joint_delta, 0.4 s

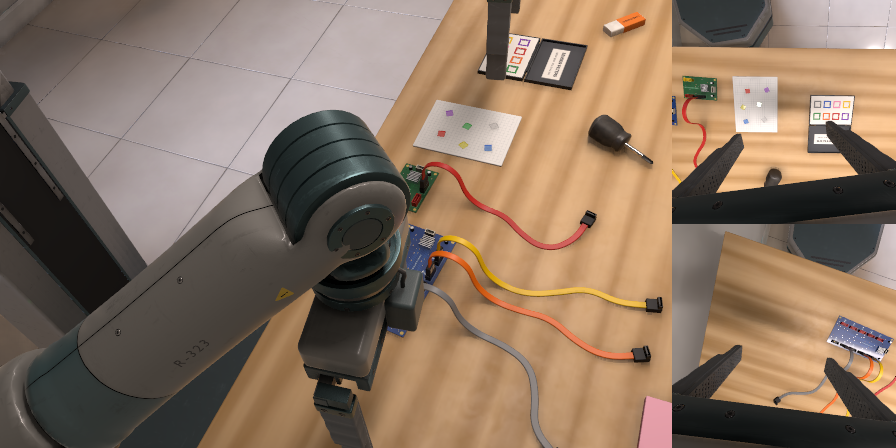R joints 36 26 -34 102 43 -115 40, 581 -227 140, 0 0 -100, 0 100 0, 128. L joints 46 36 -49 91 55 -100 40, 625 277 125, 0 0 -100, 0 100 0, 128. Torso joints 886. Camera 694 -451 683, -29 55 -79, 95 28 -15

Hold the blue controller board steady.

R502500495501502501510443 L492504501520501516484449
